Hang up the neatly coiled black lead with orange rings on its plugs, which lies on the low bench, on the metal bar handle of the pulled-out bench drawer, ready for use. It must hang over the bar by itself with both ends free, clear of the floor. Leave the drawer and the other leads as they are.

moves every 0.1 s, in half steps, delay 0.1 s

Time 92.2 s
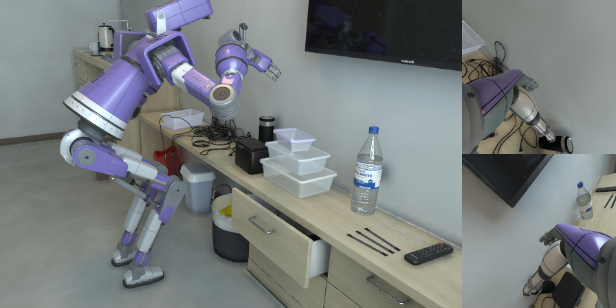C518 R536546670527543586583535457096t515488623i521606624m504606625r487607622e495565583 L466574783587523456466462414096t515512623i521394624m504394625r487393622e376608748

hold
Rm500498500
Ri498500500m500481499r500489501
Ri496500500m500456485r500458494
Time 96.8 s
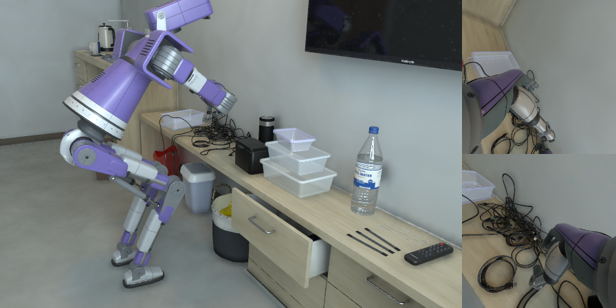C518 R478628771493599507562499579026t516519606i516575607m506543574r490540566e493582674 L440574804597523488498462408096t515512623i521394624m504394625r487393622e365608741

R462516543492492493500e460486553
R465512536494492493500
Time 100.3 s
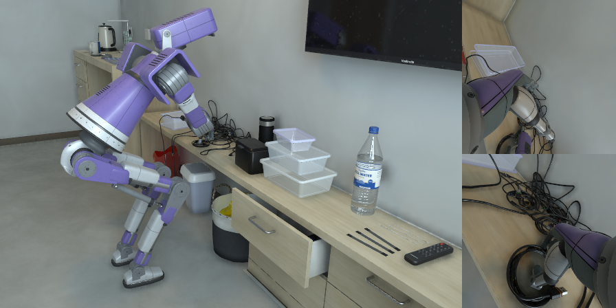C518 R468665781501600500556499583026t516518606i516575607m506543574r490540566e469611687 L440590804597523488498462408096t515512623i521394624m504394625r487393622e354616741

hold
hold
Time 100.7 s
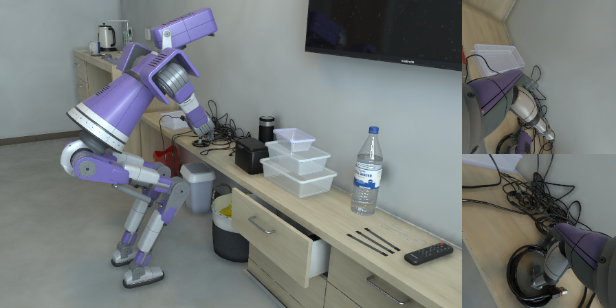C518 R468665781500600500555499583026t516519606i516575607m506543574r490540566e470610687 L440589804597523488498462408096t515512623i521394624m504394625r487393622e354616741

hold
hold
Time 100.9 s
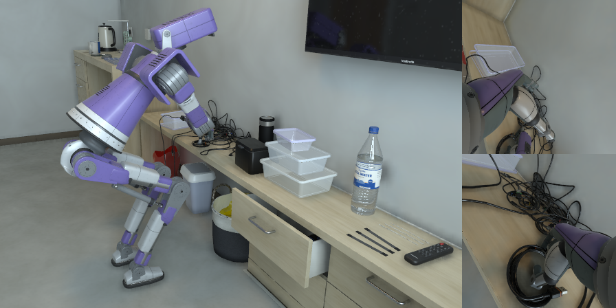C518 R468665781500600500555499583021t516521606i517572607m506543574r490540566e470610687 L440589804597523488498462408096t515512623i521394624m504394625r487393622e354616741

Ri501496500
Ri500496501
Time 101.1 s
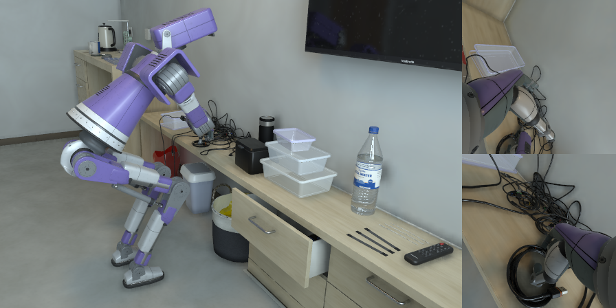C518 R468665781500600500555499583020t516522606i517571607m506543574r490540566e470610687 L440589804597523488498462408096t515512623i521394624m504394625r487393622e354616741

Rt500498501i500496501
Rt500496501i500496501
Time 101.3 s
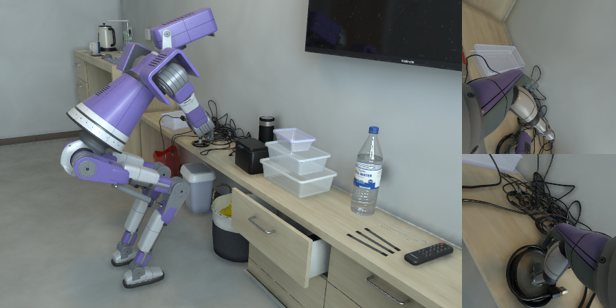C518 R468665781501600501555499583018t517523606i517568607m506543574r490540566e470610687 L440589804597523488498462408096t515512623i521394624m504394625r487393622e354616741

Rt500496500i501495500
Ri501495500
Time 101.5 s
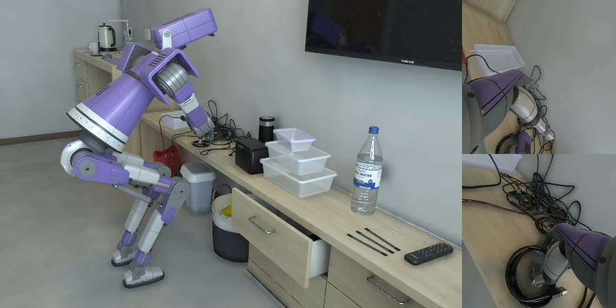C518 R468665782501600501555499583019t516521606i518565608m506543574r490540566e470610687 L440589804597523488498462408096t515512623i521394624m504394625r487393622e354616741

Ri501495500
Ri500496501
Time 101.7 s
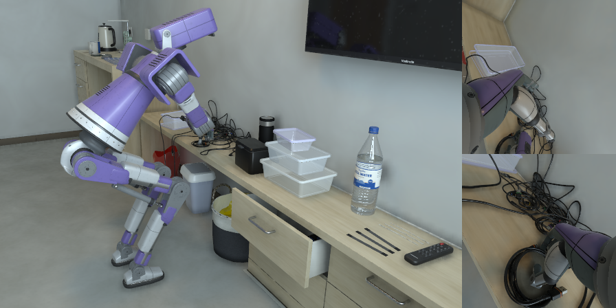C518 R468665782501600501555499583018t516520606i518562607m506543574r490540566e470610687 L440589804597523488498462408096t515512623i521394624m504394625r487393622e354616741

Ri500496501
Ri500495500
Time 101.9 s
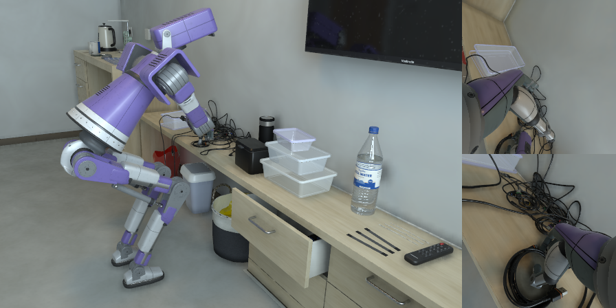C518 R468665782501600501555499583017t516520606i518560608m506543574r490540566e470610687 L440589804597523488498462408096t515512623i521394624m504394625r487393622e354616741

hold
Ri501495500
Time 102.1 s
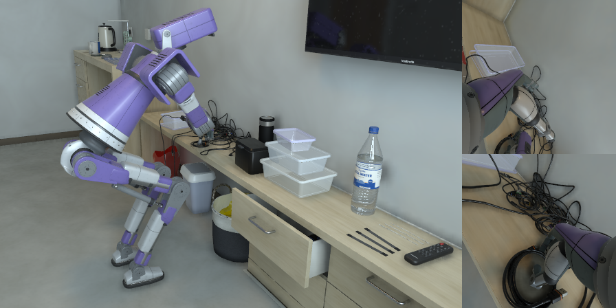C518 R468665782501600501555499583016t516519606i518558608m506543574r490540566e470610687 L440589804597523488498462408096t515512623i521394624m504394625r487393622e354616741

Ri501495500
hold
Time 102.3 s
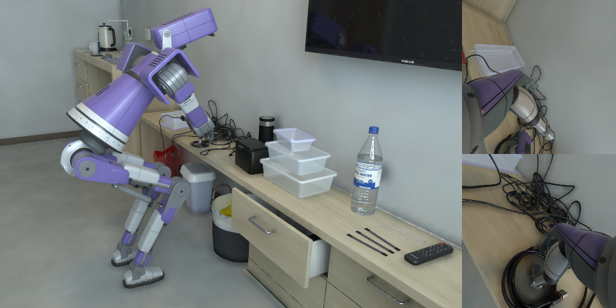C518 R468665782501600501555499583015t516519606i519556608m506543574r490540566e470610687 L440589804597523488498462408096t515512623i521394624m504394625r487393622e354616741

Ri500496500
Ri500496500
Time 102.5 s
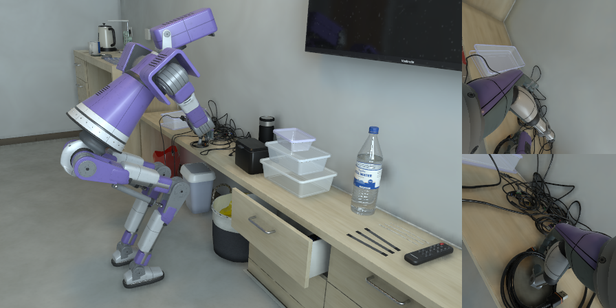C518 R468665782501600501555499583014t516519606i519553607m506543574r490540566e470610687 L440589804597523488498462408096t515512623i521394624m504394625r487393622e354616741

Ri500496500
Ri501496499
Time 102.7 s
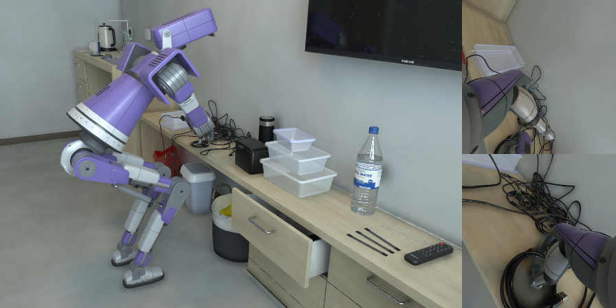C518 R468665782501600501555499583012t516519606i519551607m506543574r490540566e470610687 L440589804597523488498462408096t515512623i521394624m504394625r487393622e354616741

Rt500501500i500499500
Rt500504500i500498499m500500498r500500499
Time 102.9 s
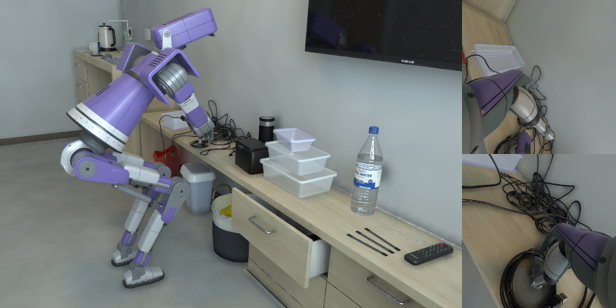C518 R468665782500600501555499583012t516520606i520549607m506543574r490540566e470610687 L440589804597523488498462408096t515512623i521394624m504394625r487393622e354616741

Rt501507499i501496497m500500497r500500497
R500502500t500507499i501495497m500500497
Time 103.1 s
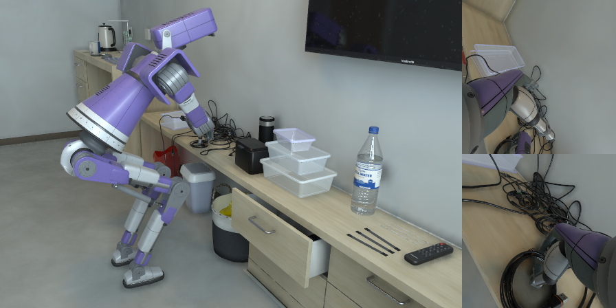C518 R468665781500600500555499583009t516522606i520548607m506543573r490540565e470610687 L440589804597523488498462408096t515512623i521394624m504394625r487393622e354616741

R502498501t501506499i501495497m500500497r500500497
R500492500t500505500i500496499m500500497r500500497e512494502
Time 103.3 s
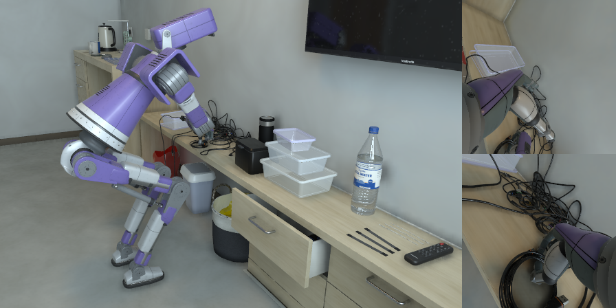C518 R468665781500600500555500583002t517527605i521545604m506543571r490540563e469610687 L440590804597523488498462408096t515512623i521394624m504394625r487393622e354616741

R500484500m500500497e520490503
R501478498t500504499m500500497r500501497e522486504
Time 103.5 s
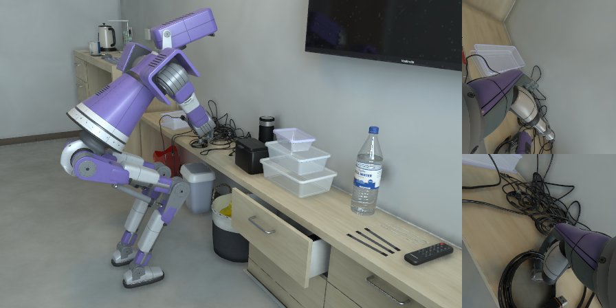C518 R468664781501600500556499583000t518529606i520545605m506543569r490540561e470610687 L440590804597523488498462408096t515512623i521394624m504394625r487393622e354616741

R498474499m500500497e524484505
R496470494t500504498m500500497r500501497e528480505
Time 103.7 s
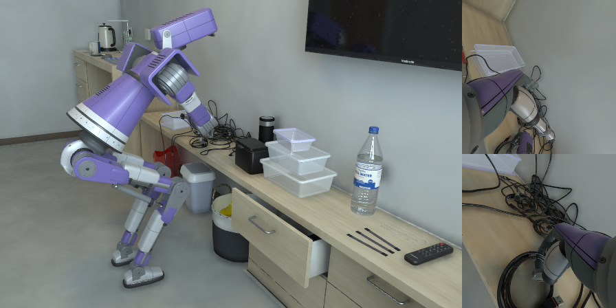C518 R468662781501600500556499583000t517530606i520545606m506543567r490541559e473609687 L440589804597523488498462408096t515512623i521394624m504394625r487393622e354616742

R495464492i501496497m500500497e531480503
R494456489r500501498e533478502
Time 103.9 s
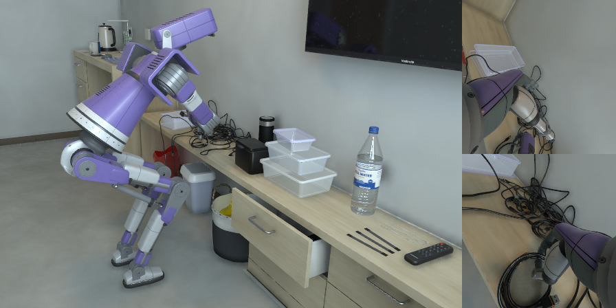C518 R468657780501600501556499583000t517531606i520546606m506544565r490542557e478605688 L440589804597523488498462408096t515512623i521394624m504394625r487393622e354616742

R491452486502500501500m500501498e536476501
R488446482506500500500t500503498r500501499e542472497
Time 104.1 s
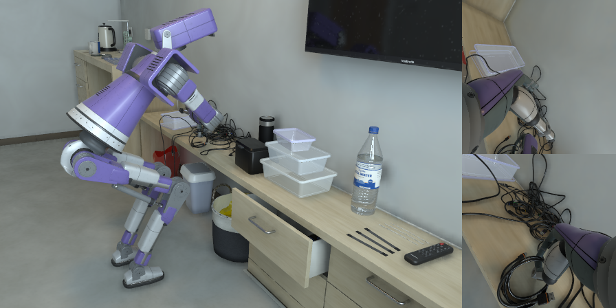C518 R467652779501600501556499583000t518531606i520546606m506544564r490542557e482603687 L440590804597523488498462408096t515512623i521394624m504394625r487393622e354616742

R485442479509500499500m500501499r500501499e542472492
R485438477513500499500e537482487
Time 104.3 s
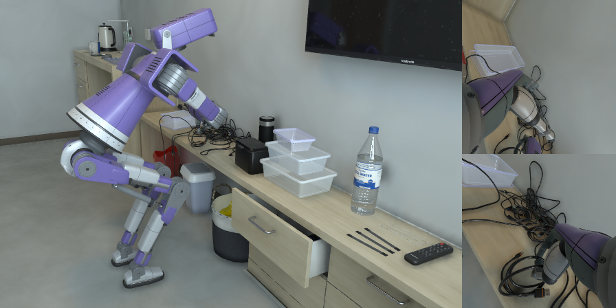C518 R466647777501600504556496583000t518531606i520546606m506544563r490543556e484601687 L440589804597523488498462408096t515512623i521394624m504394625r487393622e354616742

R490430477518500498500e532490483
R497422480520500497500e533486481
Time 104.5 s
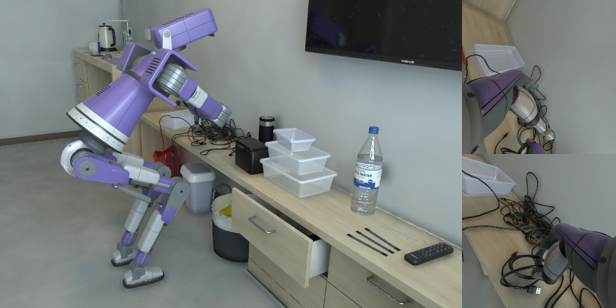C518 R464638775502599512555489582000t518531606i520546606m506545563r490543556e490599685 L440590804597523488498462408096t515512623i521394624m504394625r487393622e354616742

R504416484523500496500e543468484
R508418486525500497500e542466486
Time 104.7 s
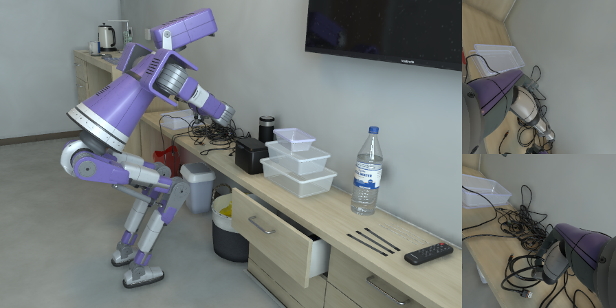C518 R464631773503598518555483582000t518531606i520546606m506545563r490543556e492598684 L440589804597523488498462408096t515512623i521394624m504394625r487393622e354616742

R510422487524500499500e536470484
R508436490520500499500e530468490
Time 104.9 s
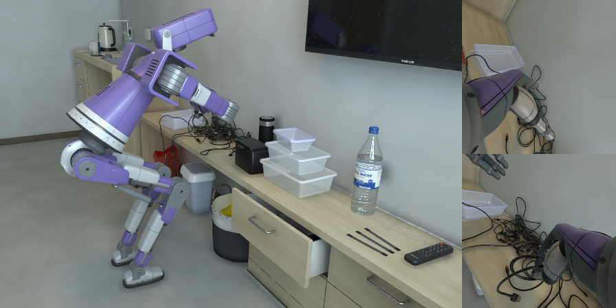C518 R465620772504595530555473579000t518531606i520546606m506545563r490543556e499593681 L440589804597523488498462408096t515512623i521394624m504394625r487393622e354616742

R505458493511500498500e523470496
R501480496507500498500e513482499
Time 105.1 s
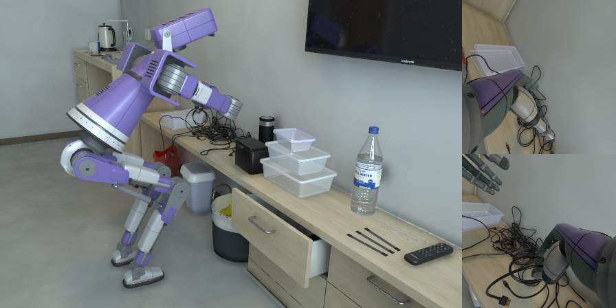C518 R466615772505594534555469578000t518531606i520546606m506545563r490543556e500591681 L440589804597523488498462408096t515512623i521394624m504394625r487393622e354616742

R501490498
R500498500
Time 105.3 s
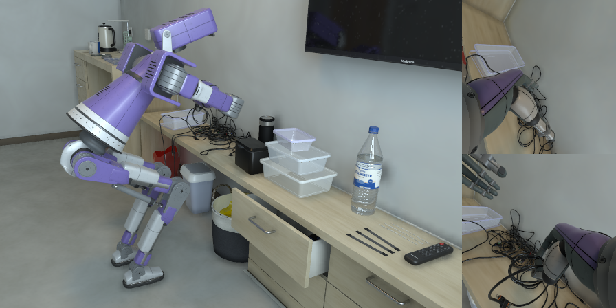C518 R466614771505593536555467577000t518531606i520546606m506545563r490543556e502589680 L440590804597523488498462408096t515512623i521394624m504394625r487393622e354616742

hold
hold
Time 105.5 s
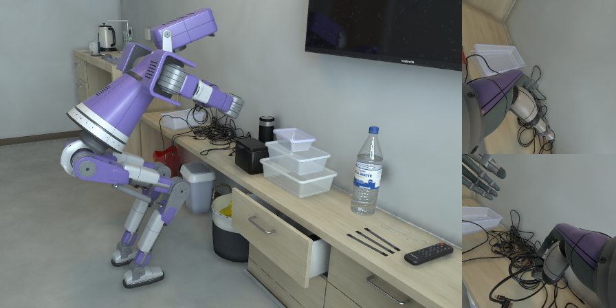C518 R466614771505593536555467577000t518531606i520546606m506545563r490543556e502588680 L440590804597523488498462408096t515512623i521394624m504394625r487393622e354616742

hold
hold
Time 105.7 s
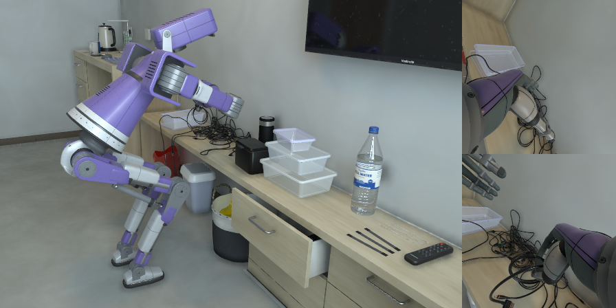C518 R466614771505593536555467577000t518531606i520546606m506545563r490543556e502588680 L440589804597523488498462408096t515512623i521394624m504394625r487393622e354616742

hold
hold
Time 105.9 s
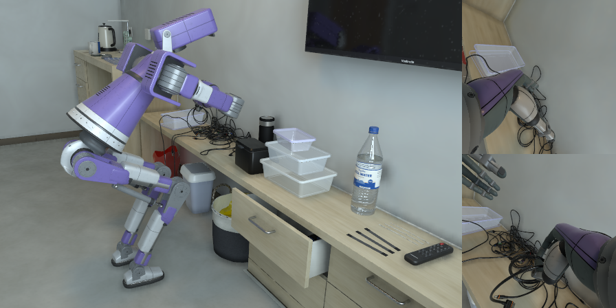C518 R466614771505593536555467577000t518531606i520546606m506545563r490543556e502588680 L440589804597523488498462408096t515512623i521394624m504394625r487393622e354616742

hold
hold
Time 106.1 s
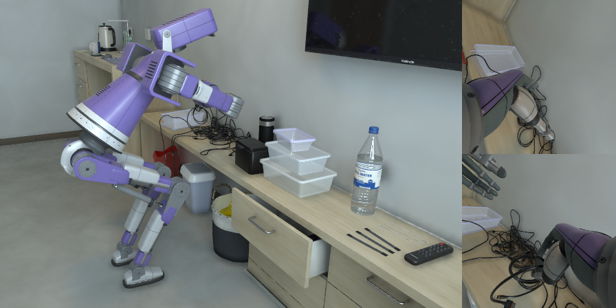C518 R466614771505593536555467577000t518531606i520546606m506545563r490543556e502588680 L440589804597523488498462408096t515512623i521394624m504394625r487393622e354616742

hold
hold
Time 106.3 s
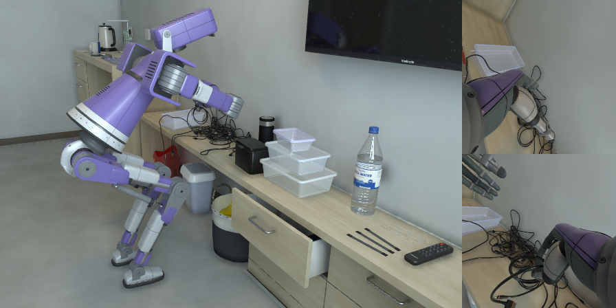C518 R466614771505593536555467577000t518531606i520546606m506545563r490543556e502588680 L440589804597523488498462408096t515512623i521394624m504394625r487393622e354616742

hold
R504494500497502503500e503490503
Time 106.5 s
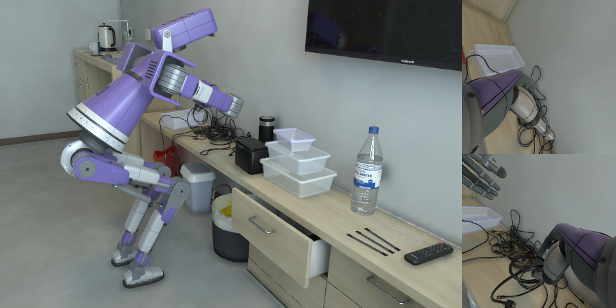C518 R466614771505593536555467577000t518531606i520546606m506545563r490543556e502588680 L440589804597523488498462408096t515512623i521394624m504394625r487393622e354616742

R510484497495506509500e509478505
R516472493490512515500e512466507
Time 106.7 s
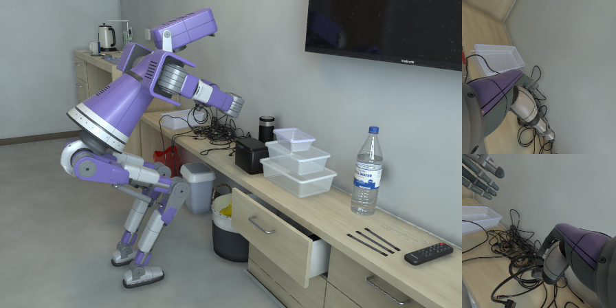C518 R467613771504594534556470577000t518531606i520546606m506545563r490543556e502588681 L440590804597523488498462408096t515512623i521394624m504394625r487393622e354616742

R521464489487516523500e511468504
R524458483485516528500e514476497
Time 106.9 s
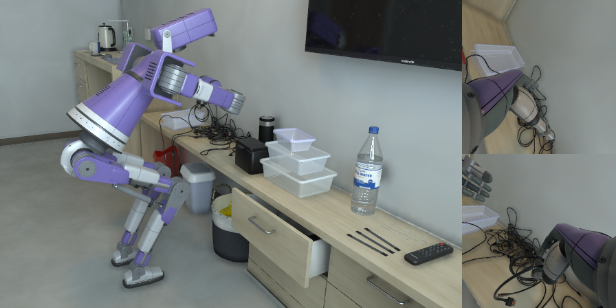C518 R468609770499595531562476575000t518531606i520546606m506545563r490543556e503584681 L440589804597523488498462408096t515512623i521394624m504394625r487393622e354616742

R525460475483512532500e515484489
R526460465483506534500
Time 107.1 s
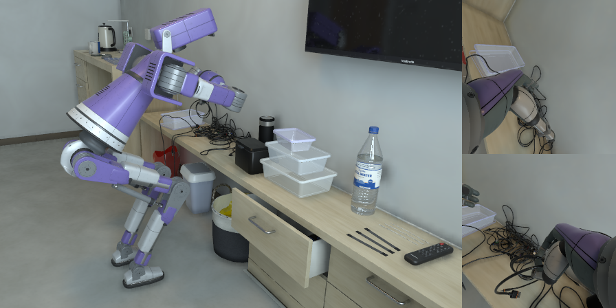C518 R471605768490596526568488572000t518531606i520546606m506545563r490543556e505582681 L440590804597523488498462408096t515512623i521394624m504394625r487393622e354616742

R527460457487500534500
R528466449491494533500
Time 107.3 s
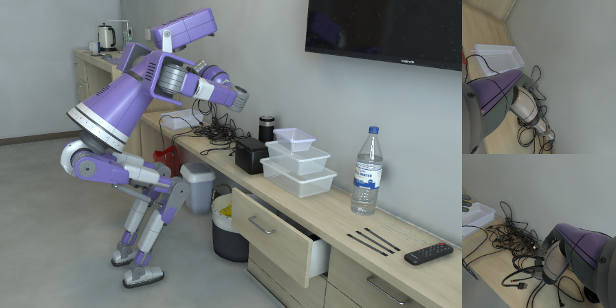C518 R474599762475595519570504572000t518531606i520546606m506545563r490543556e508580677 L440590804597523488498462408096t515512623i521394624m504394625r487393622e354616741

R531468441495490535500
R536468430502486535500
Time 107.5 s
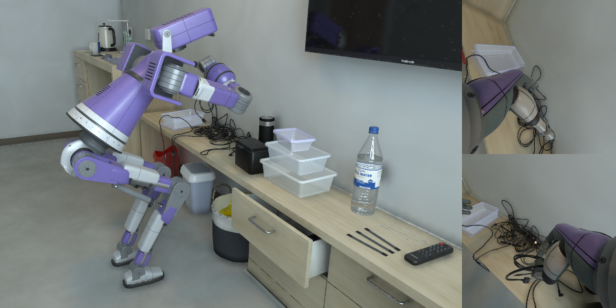C518 R476597757465592517567512573000t518531606i520546606m506545563r490543556e510581674 L440590804597523488498462408096t515512623i521394624m504394625r487393622e354616741

R537470422507484533500
R540472413513482528500
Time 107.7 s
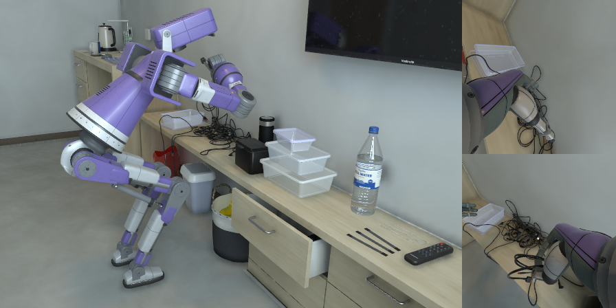C518 R479593750453587516561519577000t518531606i520546606m506545563r490543556e513583665 L440590804597523488498462408096t515512623i521394624m504394625r487393622e354616741

R542476407518482524500e515528377
R541480400525482518500e503528364
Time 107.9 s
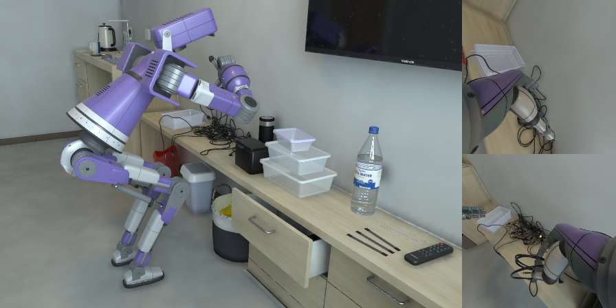C518 R485589737442579519552519583000t518531606i520546606m506545563r490543556e516588646 L440590804597523488498462408096t515512623i521394624m504394625r487393622e354616742

R539484399528482511500
R537490394529484503500
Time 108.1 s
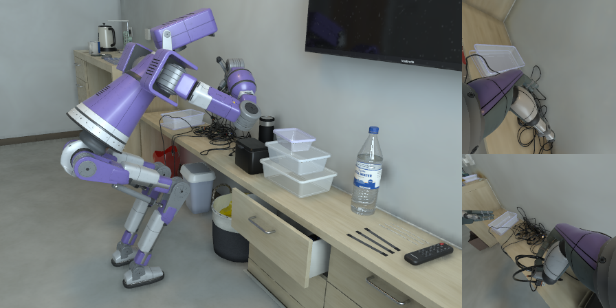C518 R488587729438575522548514587000t518531606i520546606m506545563r490543556e516589639 L440589804597523488498462408096t515512623i521394624m504394625r487393622e354616742

R535498393531488497500
R533506393531490491500
